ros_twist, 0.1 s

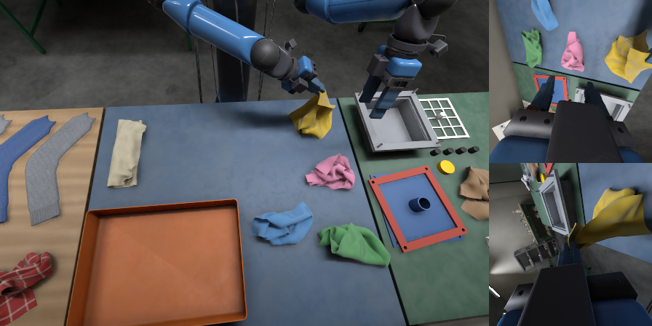R 258 272 175, -3 85 -53, 2 -53 -85, 3. L 396 348 277, 34 -1 -94, -94 1 -34, 59. Base. Camera 738 10 704, -39 5 -92, 0 100 6

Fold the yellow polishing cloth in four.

right_twist: {linear: {x: 0.000, y: 0.000, z: 0.000}, angular: {x: 0.00, y: 0.00, z: 0.00}}
right_gripper: {position: 0.000}
left_twist: {linear: {x: 0.000, y: 0.000, z: 0.000}, angular: {x: 0.00, y: 0.00, z: 0.00}}
left_gripper: {position: 0.059}
cmd_vel: {linear: {x: 0.000, y: 0.000}, angular: {z: 0.00}}
